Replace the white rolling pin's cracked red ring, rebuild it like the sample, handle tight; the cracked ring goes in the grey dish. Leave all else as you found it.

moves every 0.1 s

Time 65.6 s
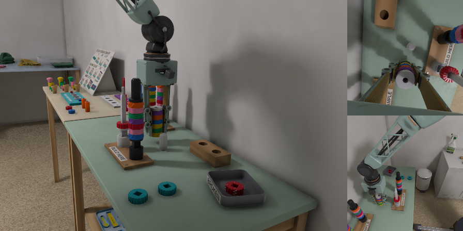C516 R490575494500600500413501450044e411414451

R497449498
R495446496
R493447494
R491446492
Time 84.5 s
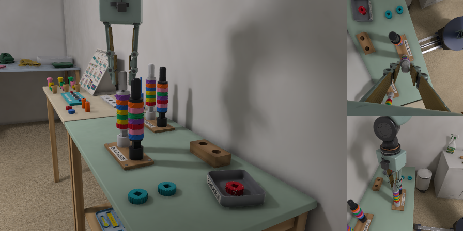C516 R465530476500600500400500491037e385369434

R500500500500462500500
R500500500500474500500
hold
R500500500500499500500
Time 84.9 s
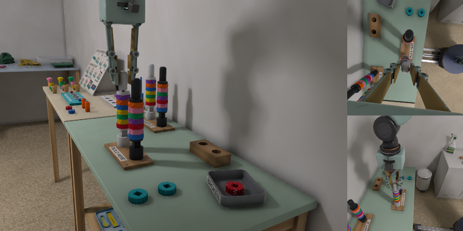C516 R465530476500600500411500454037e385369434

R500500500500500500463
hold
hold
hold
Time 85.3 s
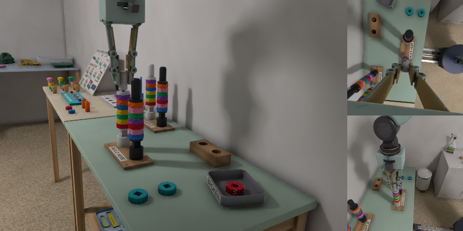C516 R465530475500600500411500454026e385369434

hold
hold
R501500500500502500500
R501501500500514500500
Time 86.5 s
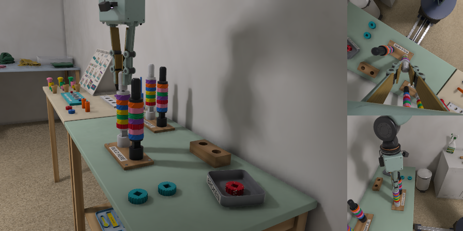C516 R465530475500600500426500567025e385369434

R501501500500540500500
R501501500500540500500
R501501500500540500500
R501501500500539500500
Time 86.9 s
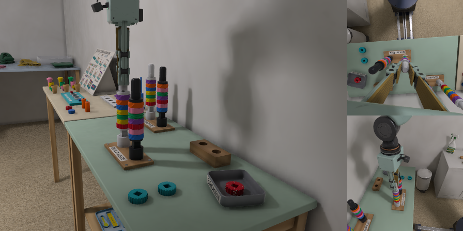C516 R465530475500600500478500597025e385369434

R501501500500540500500
R501501500500540500500
R501501500500540500500
R501501500500540500500
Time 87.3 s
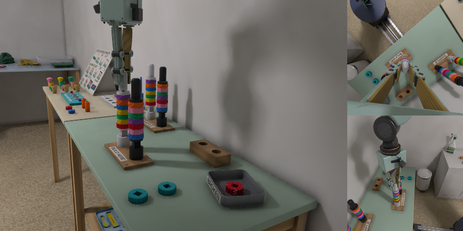C516 R465530475500600500530500595025e385369434

R501501500500540500500
R501501500500540500500
R501501500500539500500
R501501500500539500500
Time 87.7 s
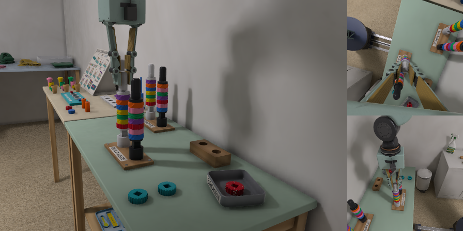C516 R465530475500600500584500555025e385369434

R501501500500540500500
R501501500500540500500
R501501500500540500500
R501501500500540500500
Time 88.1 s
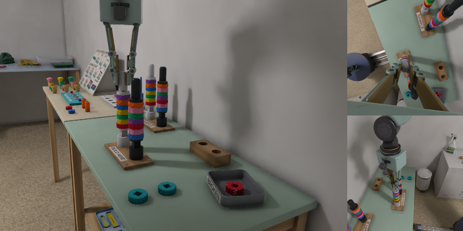C516 R465530475500600500600500497025e385369434

R501501500500540500500
R501501500500540500500
R501501500500540500500
R501501500500540500500
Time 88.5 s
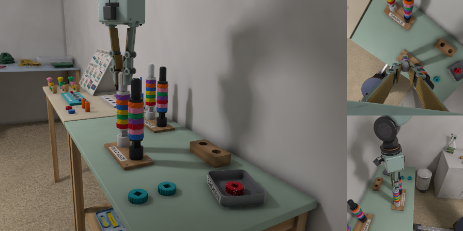C516 R465530475500600500580500440025e385369434

R501501500500535500500
R501501500500521500500
hold
hold
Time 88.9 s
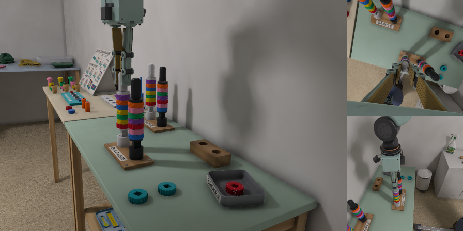C516 R465530475500600500562500421025e385369434

R501501500500500500512
hold
hold
hold
hold
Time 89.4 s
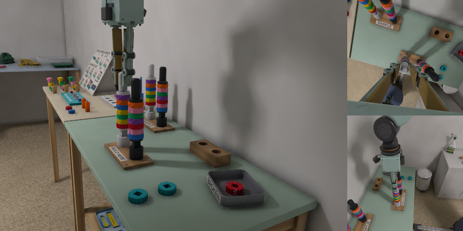C516 R465531475500600500562500421037e385369434

R500499500500490500500
R500499500500473500500
R500500500500463500500
R500500500500461500500
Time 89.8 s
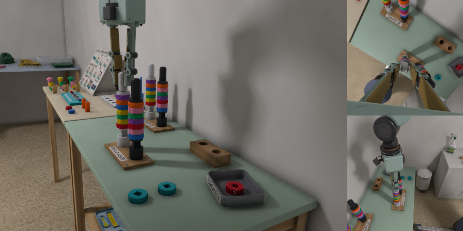C516 R465530475500600500585500447037e385369435

R500500500500461500500
R500500500500460500500
R500500500500460500500
R500500500500461500500
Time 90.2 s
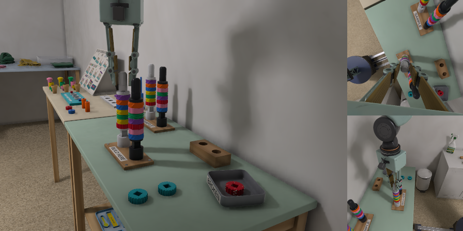C516 R465530475500600500600500505037e385369435

R500500500500461500500
R500500501500461500500
R500500501500461500500
R500500500500461500500
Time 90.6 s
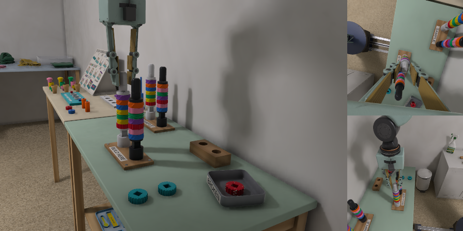C516 R465530476500600500579500561037e385369435

R500500499500461500500
R500500500500461500500
R500500500500461500500
R500500500500460500500
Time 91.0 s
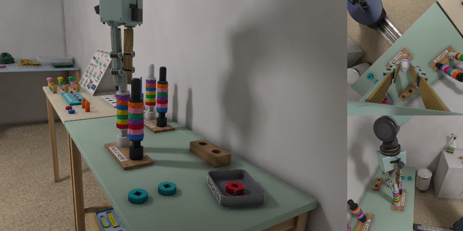C516 R465530476500600500530500595037e385369435

R500500500500460500500
R500500500500461500500
R500500500500461500500
R500500500500461500500
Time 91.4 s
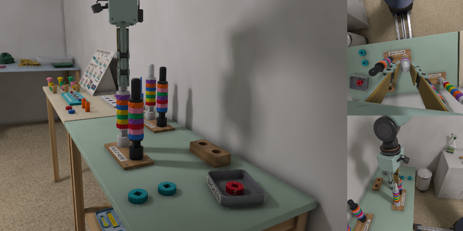C516 R465530475500600500469500595037e385369435

R500500500500461500500
R500500500500461500500
R500500500500461500500
R500500500500461500500
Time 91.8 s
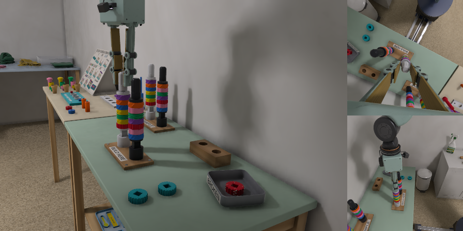C516 R465530476500600500420500561037e385369435

R500500500500461500500
R500500500500461500500
R500500500500461500500
R500500500500461500500
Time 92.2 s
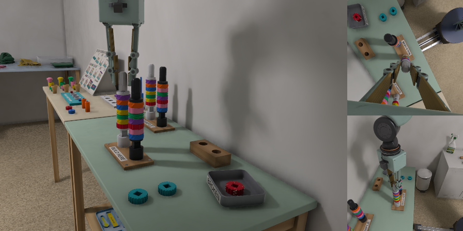C516 R465530476500600500401500512037e385369435

R500500500500460500500
R500500500500463500500
R500500500500476500500
hold
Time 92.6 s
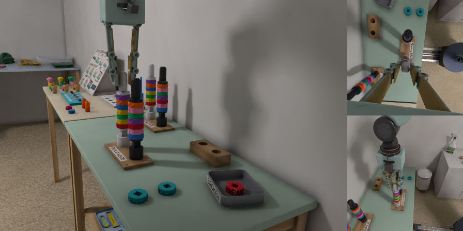C516 R465530475500600500411500455037e385369435

hold
R500500500500501500463
hold
hold
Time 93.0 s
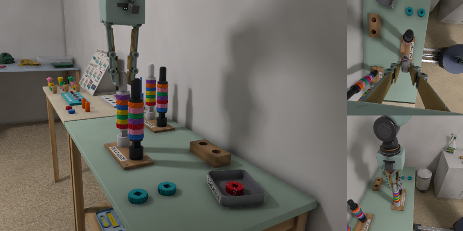C516 R465530475500600500411500454028e385369435

hold
hold
hold
R501500500500502500500
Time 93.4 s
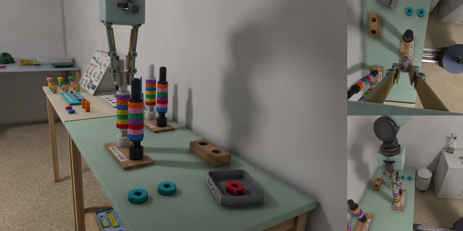C516 R465530475500600500411500454025e385369435

R501500500500515500500
R501500501500530499500
R501500501500538499500
R501500501500540500500
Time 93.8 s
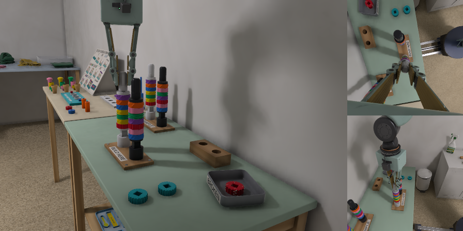C516 R465530475500600500400500491025e385369435

R501500500500540500500
R501500500500540499500
R501501500500540499500
R501501501500540500500
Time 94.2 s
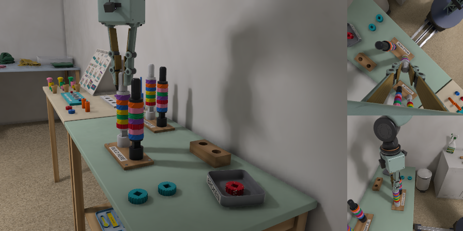C516 R465530475500600500413500549025e385369435

R501501501500540500500
R501501500500540499500
R501501500500540499500
R501501500500540500500
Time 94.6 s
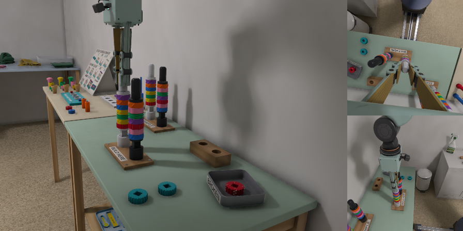C516 R465531475500600500457500590025e385369435

R501501500500540500500
R501501500500540499500
R501501500500540499500
R501501500500540500500
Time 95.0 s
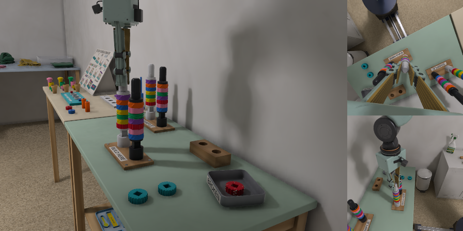C516 R465531475500600500516500599025e385369435

R501501500500540500500
R501501500500540499500
R501501500500540499500
R501501500500540500500
